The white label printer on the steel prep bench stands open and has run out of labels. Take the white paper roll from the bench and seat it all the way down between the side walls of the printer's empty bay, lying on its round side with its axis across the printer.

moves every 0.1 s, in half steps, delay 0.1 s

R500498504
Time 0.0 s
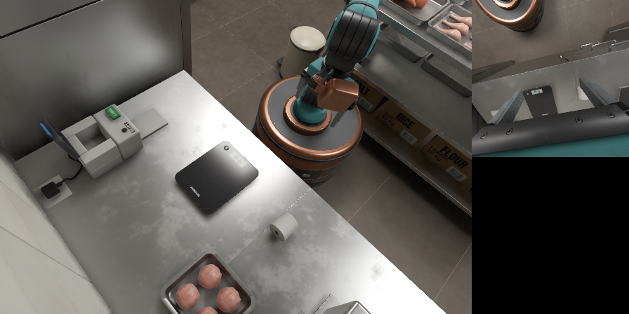C559 R569660384500600500568500427110

R498498494
R495498482498498500500
R490502461496490500500
R484506443492480500500
R482510433488470501500
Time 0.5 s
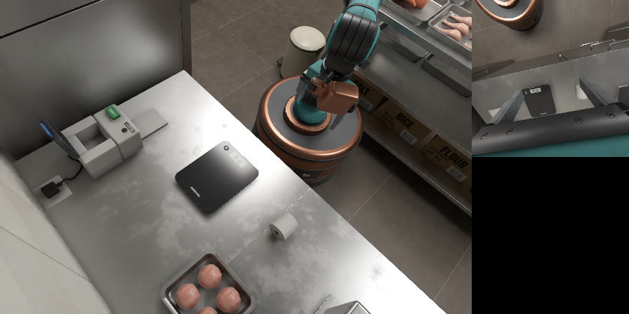C559 R567660380500600499570499429110

R482512435484464501500
R484512443482460501500
R485512449480458501500
R487514449480458501500
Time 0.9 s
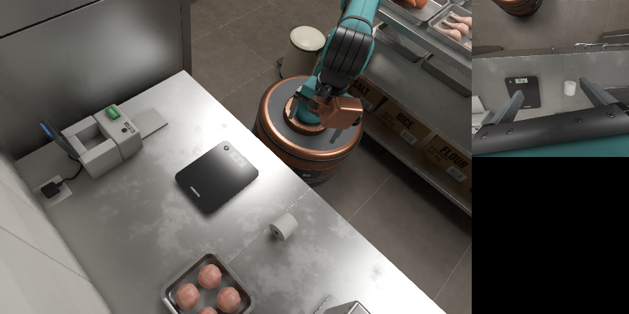C559 R564663369501600490584494446110

R487516451480458501500
R487518453482460501500
R487520453482460501500
R489520453482460499500
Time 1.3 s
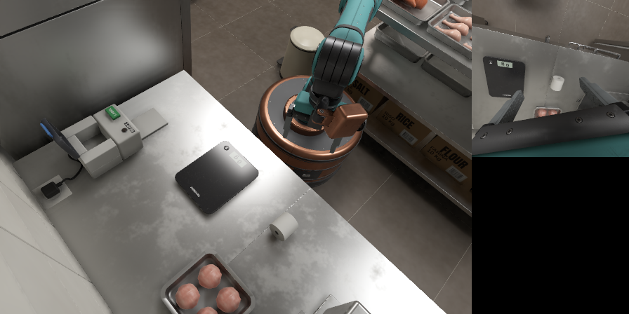C559 R562666361503598481594490466110

R489522455482458499500
R489522457480458501500
R491522456480458501500
R491524456482458501500
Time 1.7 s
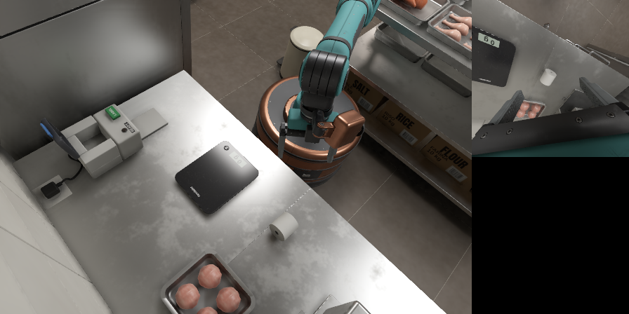C559 R560670351510595471599489495110

R491526456482460501500
R489528459482460501500
R492526460482460499500
R492528462482458499500
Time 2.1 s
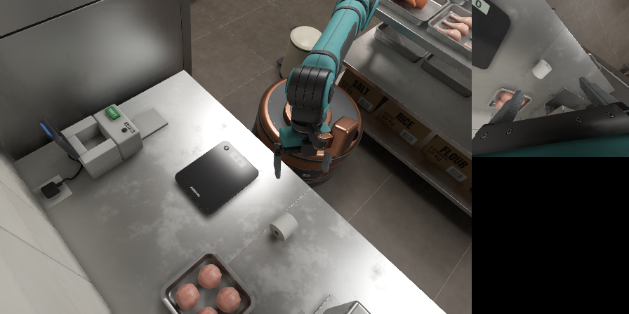C559 R558675343517592464597490521110

R494530460482458501500
R494532464482458501500
R494532464482458501500
R492540462482460499500
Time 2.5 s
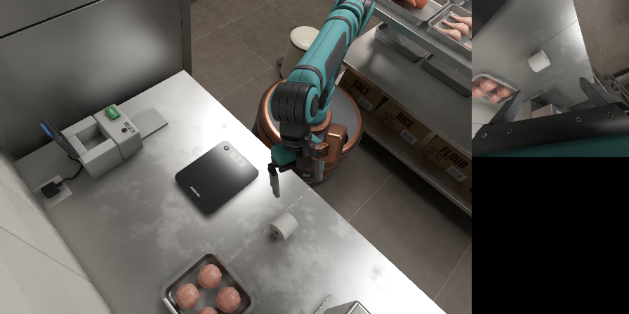C559 R557681336526588460589494545110

R489546459482462499500
R489552459486470501500
R492556462490480501500
R494548472
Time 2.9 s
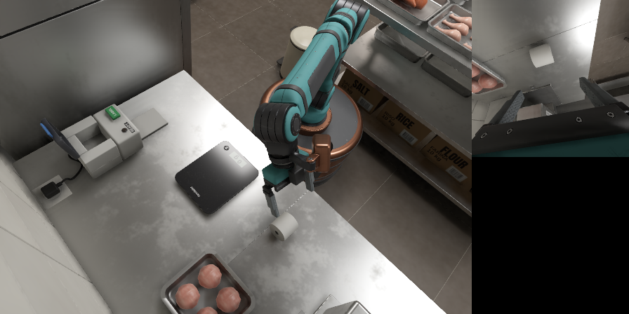C559 R556688330534584459578499562110

R497534482
R498518492
R498506498500500500500
hold
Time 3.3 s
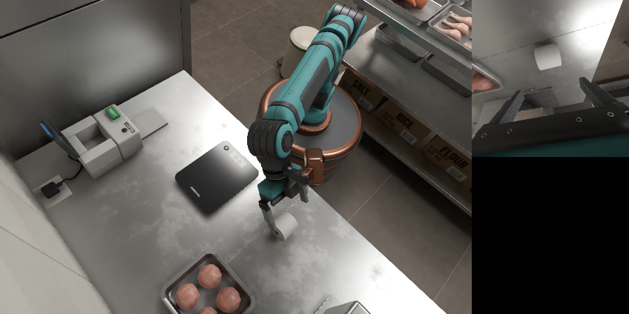C559 R555696325536584458576500565110

R500498502
R500498502
hold
hold
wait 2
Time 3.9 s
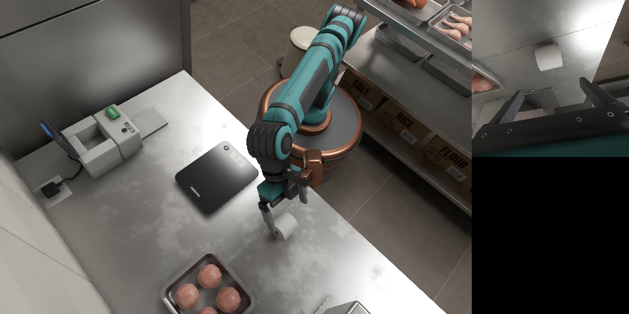C559 R555696325536584459576500565110

R500496506
R500494506
hold
R500494504
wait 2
R504508502
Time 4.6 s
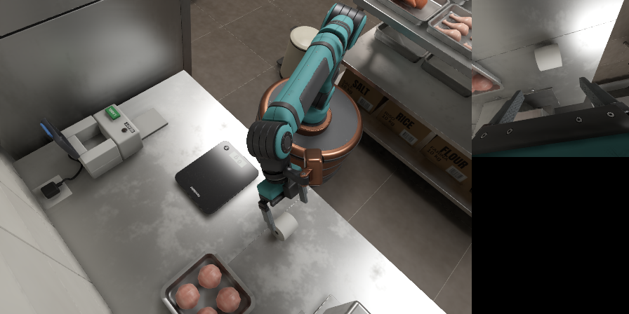C559 R555696325536584459576500565110

R508522500500498500477
R516544497
R520560495500498500471
R518564497
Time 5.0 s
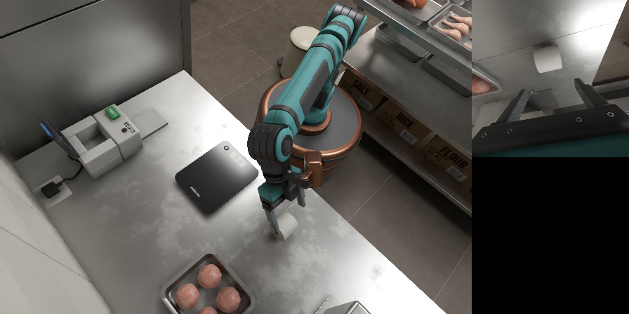C559 R556701325536584459575500566077

R512558499
R504542502
R502526502
R500512502
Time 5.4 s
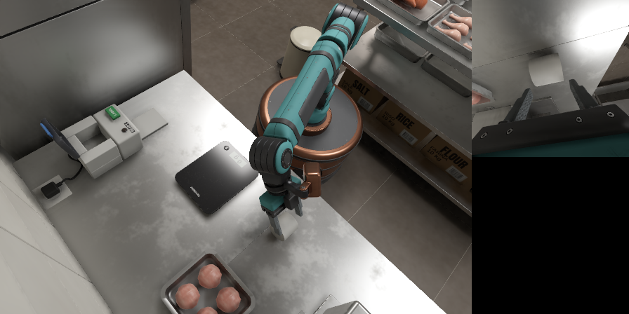C559 R558710324536584459575500566073

hold
hold
R500496502500500500480
hold
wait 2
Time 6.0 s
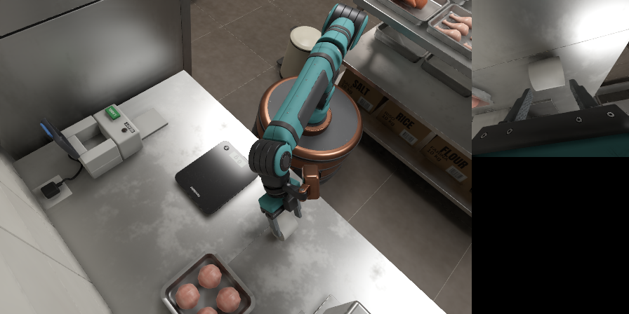C559 R558712324536584459575500566073

hold
hold
hold
hold
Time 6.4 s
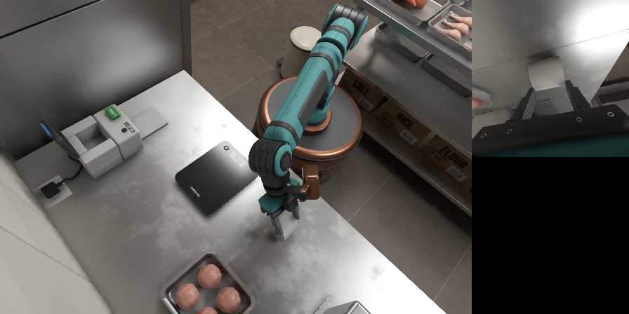C559 R558712324536584459575500566058

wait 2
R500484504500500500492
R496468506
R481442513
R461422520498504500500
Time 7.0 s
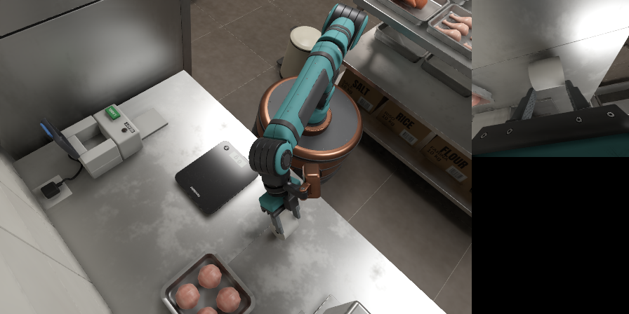C559 R558709324536584459575500566058

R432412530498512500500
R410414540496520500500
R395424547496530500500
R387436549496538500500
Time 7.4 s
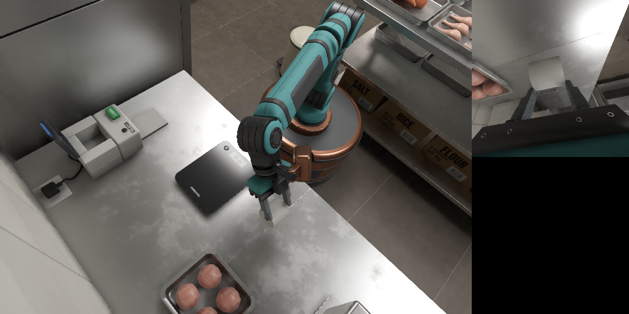C559 R544694330532583455581500558058

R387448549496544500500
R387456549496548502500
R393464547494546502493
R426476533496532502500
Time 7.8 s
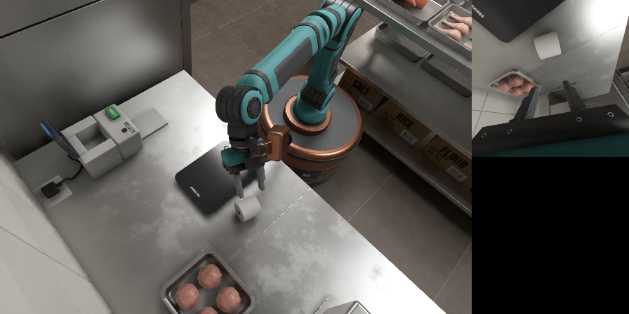C559 R527687337521582447592501538050

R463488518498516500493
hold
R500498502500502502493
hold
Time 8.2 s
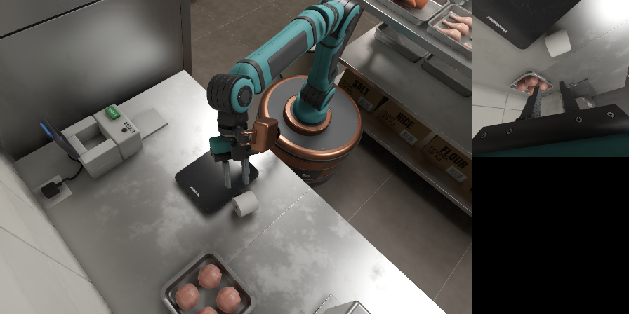C559 R520685340515582444596502528029

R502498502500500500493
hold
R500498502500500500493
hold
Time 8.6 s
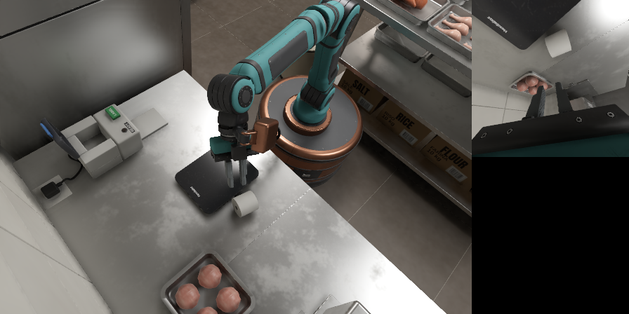C559 R520685340515582444596502528015

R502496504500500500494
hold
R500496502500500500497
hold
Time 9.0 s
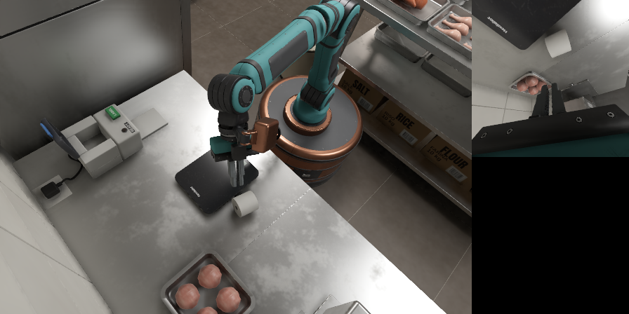C559 R520685340514582444596502528000

R500498502500500500540
R508504507500498500540
R517512513500494500540
R527526520502484500540
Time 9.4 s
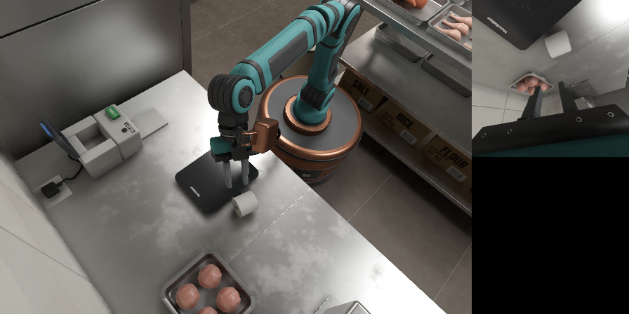C559 R520686341515582445596502528043

R532540524506474500540
R532550524508470500539
R527550520506472500500
R521542517504480500500
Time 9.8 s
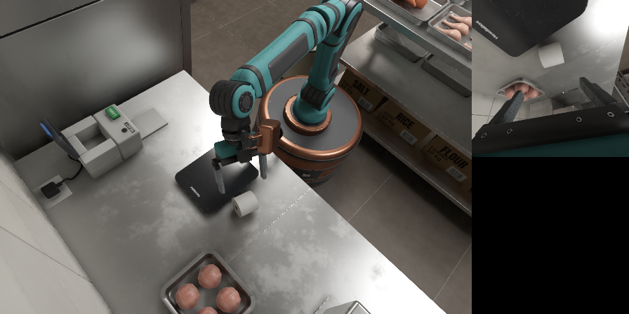C559 R526694344523584450590501543110

R515530513
R508518507
hold
hold
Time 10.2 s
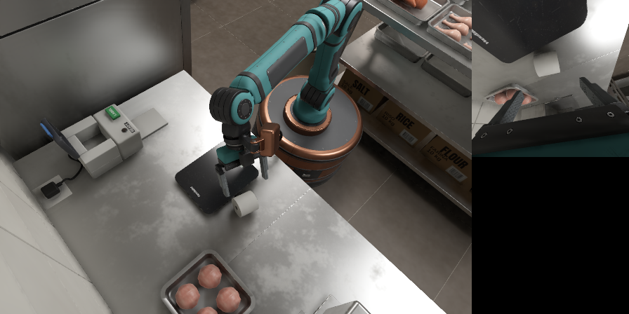C559 R527698346525584452588500548110

hold
R500498504
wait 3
R504506496
R507518490500500500477
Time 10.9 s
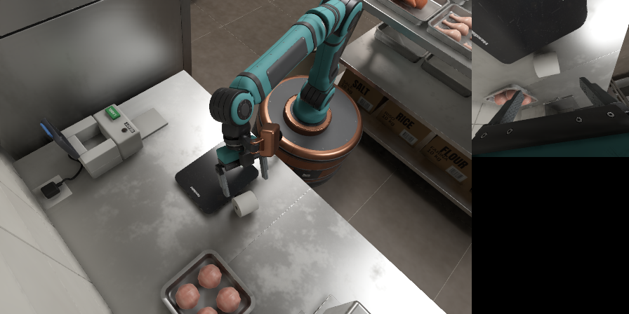C559 R527699346525584452588500548110

R513536479
R515550475500498500471
R513554477
R509550483
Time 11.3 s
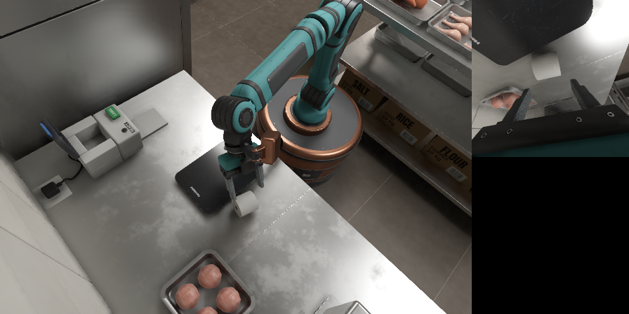C559 R529704343526584453588500548073

R505536492
R504522498
hold
hold
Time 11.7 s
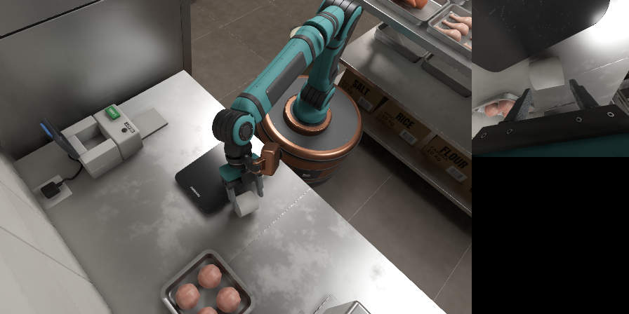C559 R530712340526584453588500548073

hold
R500498502500500500480
hold
hold
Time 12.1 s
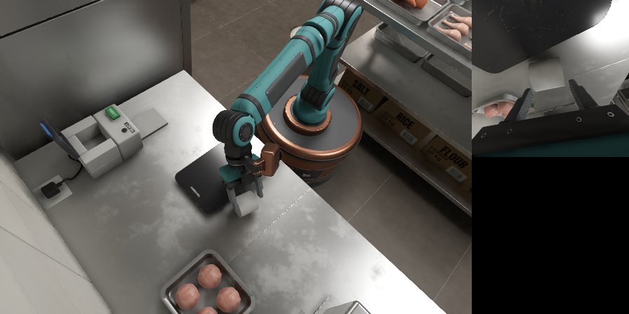C559 R530712340526584453588500548061

hold
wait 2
R500486504500500500492
R496470504
R485442509500502500500
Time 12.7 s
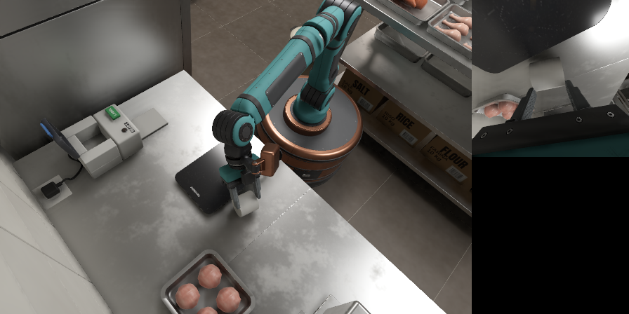C559 R530712340526584453588500548058

R469420516500506500500
R441406526498514500500
R418406535496524500500
R402418540496534500500
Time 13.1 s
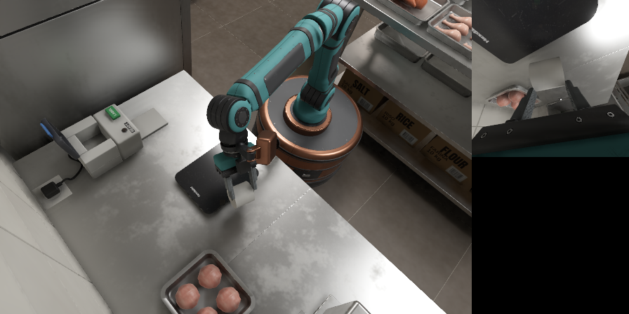C559 R524699343524584452590500544058

R398432542496542500500
R396446542496546502500
R394454543496548502500
R394458543494548502500
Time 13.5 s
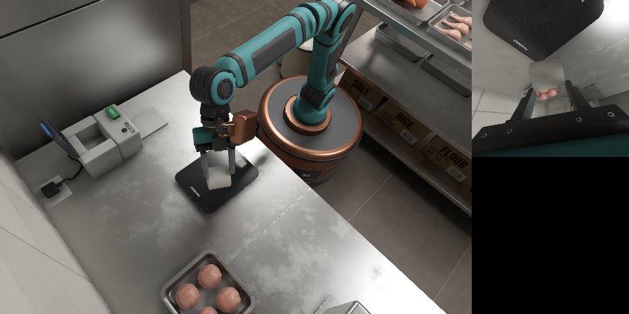C559 R506688350511583446598501521058

R393462545494548502500
R395466545494546502500
R393468547496546502500
R393472547496546502500
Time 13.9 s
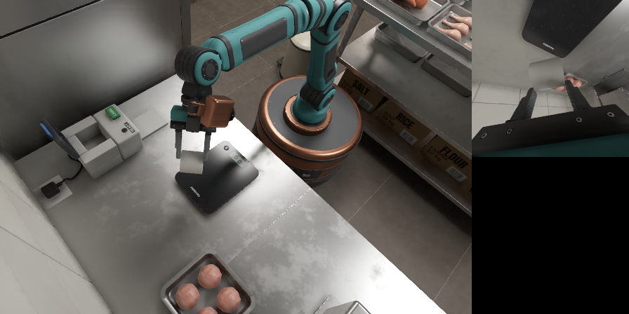C559 R488682357495582442600501493058

R391474547496548500500
R391476547496548502500
R389478549496548502500
R391480549496548502500
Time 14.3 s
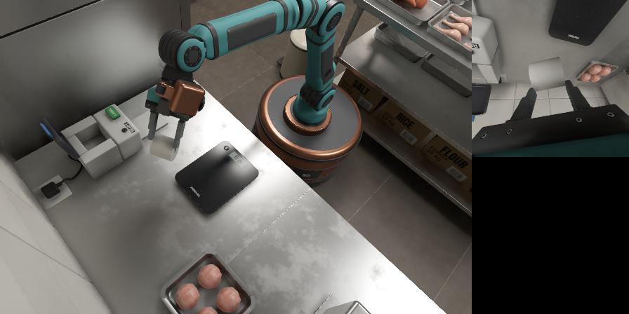C559 R469678365479580444594501466058

R391480549496548502500
R389484549496546502500
R385486549496546502500
R379488553496540502500
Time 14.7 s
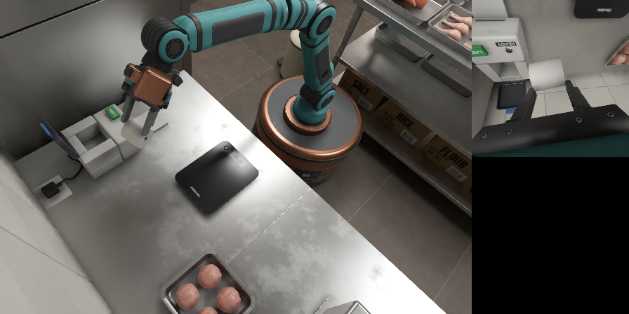C559 R449675373464579451581500441058

R377492554496534502500
R383500549498522502500
R394508543500514502500
R418520531500506502500
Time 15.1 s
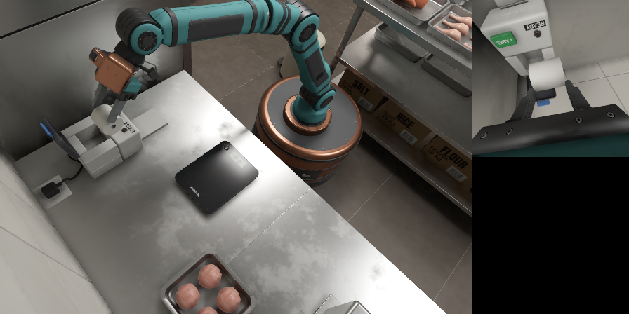C559 R426675383455578457568500427058

R443528520
R471528510
R488520503
R498512500
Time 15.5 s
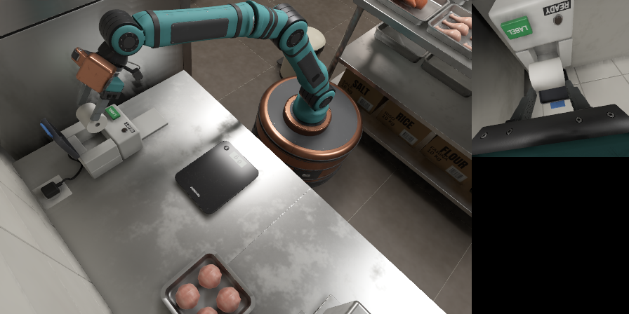C559 R418679386454578458568500426058

hold
hold
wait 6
R506496498
hold
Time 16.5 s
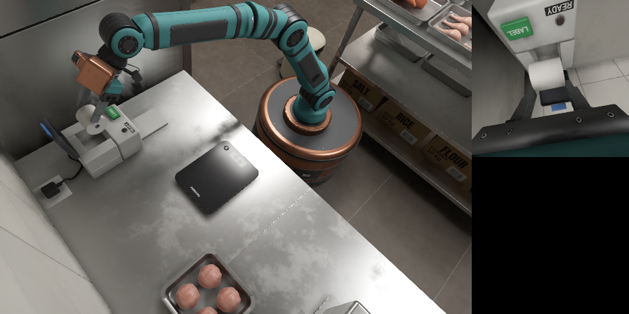C559 R418681386454578458568500426058

R506496498
hold
hold
R500502494
R495512488
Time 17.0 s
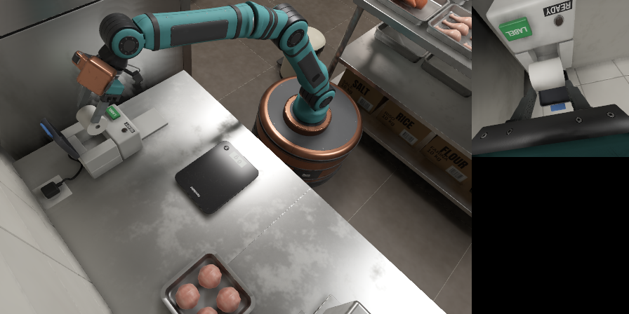C559 R418681385454578458568500426058

R489528483500498500500
R485544481
R489552487
R496558492
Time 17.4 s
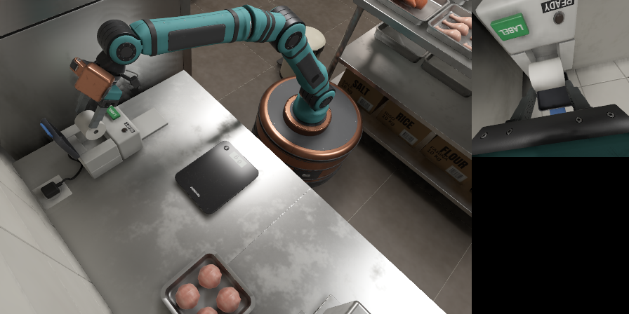C559 R416685383454578457568500427058

R502554498
R504550500
R502542500
R502532502
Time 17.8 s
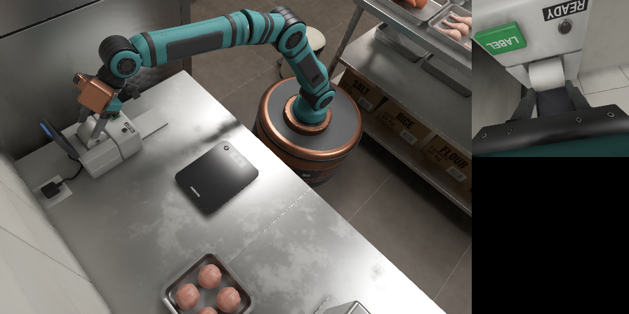C559 R415695382454578457568500427058

R504524502
R504516502
R504508500
hold
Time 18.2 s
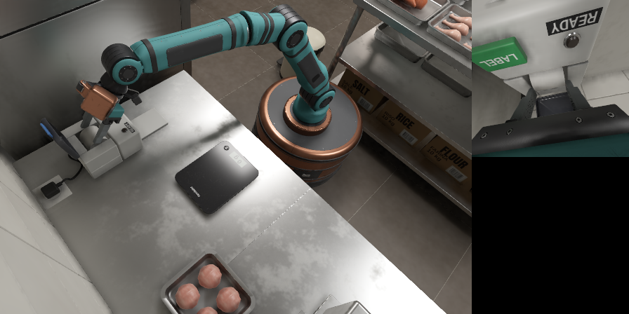C559 R415701382454578457568500427058

hold
hold
R502496500500500500517
hold
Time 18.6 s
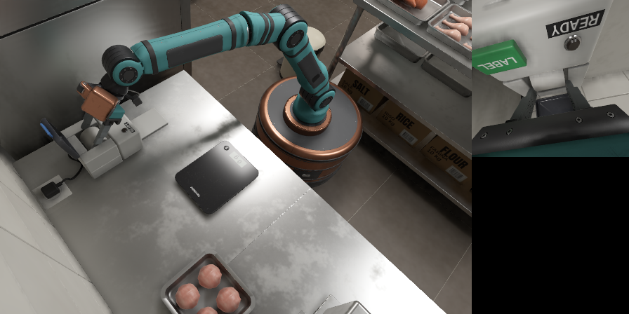C559 R415702382454578457568500427058

hold
hold
R504494502
R504486502
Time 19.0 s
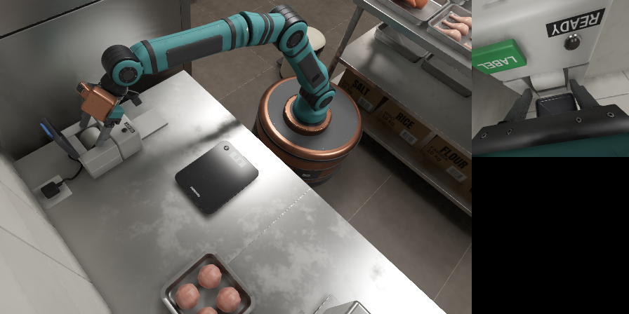C559 R415701382454578457568500427075

R506472504500500500523
R515448511
R525426522500500500530
R542412537
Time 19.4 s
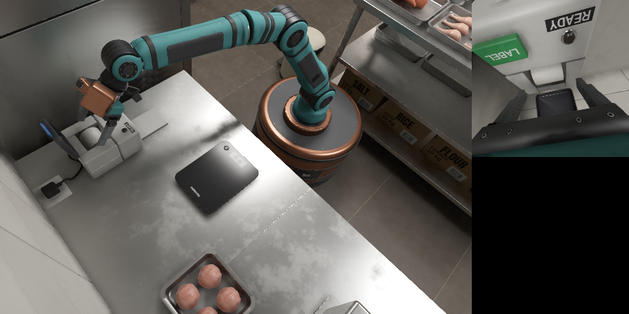C559 R416696383455578457568500427108

R553410547
R555422551
R551436547
R540456536
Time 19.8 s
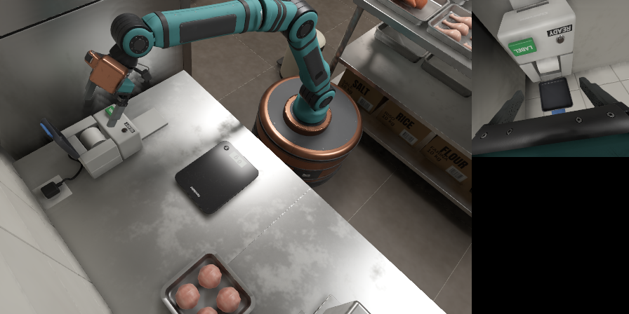C559 R425682391454578457568500427110

R528472524
R517486513
hold
hold
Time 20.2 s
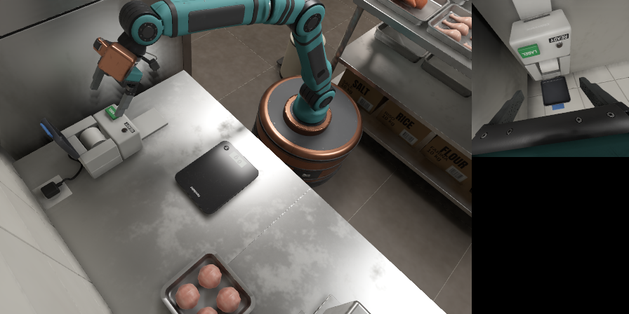C559 R429678395455578457568500427110

hold
hold
hold
hold
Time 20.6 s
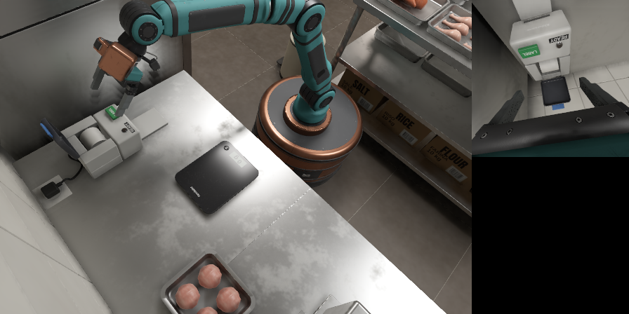C559 R429678395455578457568500427110

hold
hold
hold
hold
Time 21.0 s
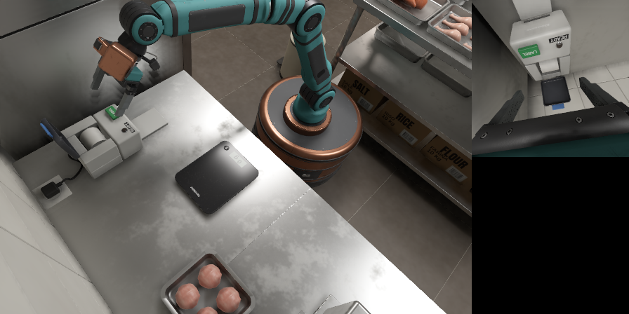C559 R429678395455578457568500427110

done
